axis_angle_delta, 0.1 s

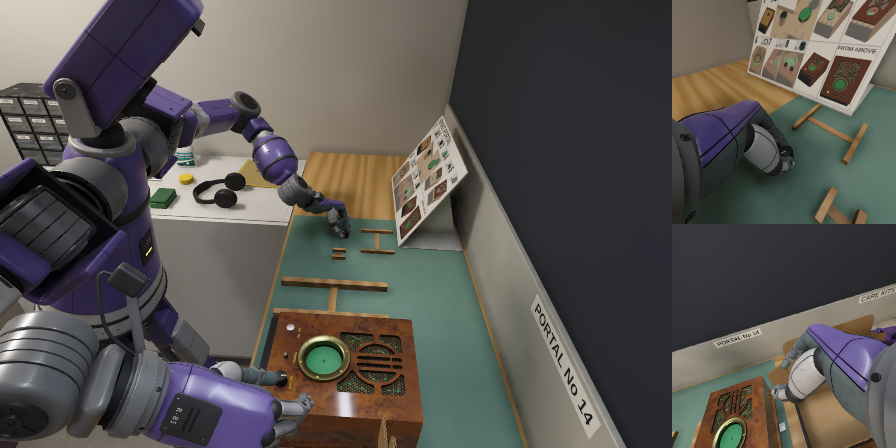R 420 -390 1254, 35 62 -71, 87 -50 -1, 17, tips 15 24 125, 15 69 126, 6 44 74, -10 40 66. L 457 347 917, 43 -25 -87, -50 -87 0, 7, tips 15 -30 124, 16 -61 126, 6 -44 70, -10 -40 61. Base. Camera 483 -619 1641, -5 81 -58, 100 7 2

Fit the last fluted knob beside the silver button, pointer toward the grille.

right position: 0.0 0.0 0.0; gripper: 1.7; thumb: 0.0 0.0 0.0; index: 0.0 0.0 0.0; ring: 0.0 0.0 0.0
left position: 0.0 0.0 0.0; gripper: 0.0; thumb: 0.2 -1.8 -0.6; index: 0.3 1.7 -0.6; middle: 0.0 0.0 -0.3; ring: 0.0 0.0 -0.3
base: 0.0 0.0 0.0
